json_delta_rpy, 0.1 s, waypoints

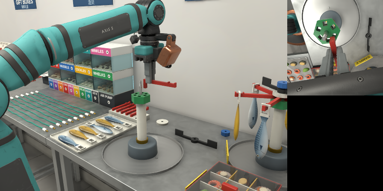R 459 118 295, 0 1 -100, 90 44 1, 9. Base. Camera 40 -677 528, 42 85 -31, 89 -45 -3

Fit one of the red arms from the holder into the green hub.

{"arm": {"position": {"x": -12.9, "y": -16.9, "z": -15.9}, "rotation": {"roll": -0.3, "pitch": 0.4, "yaw": -5.8}, "grip": 0.00}}
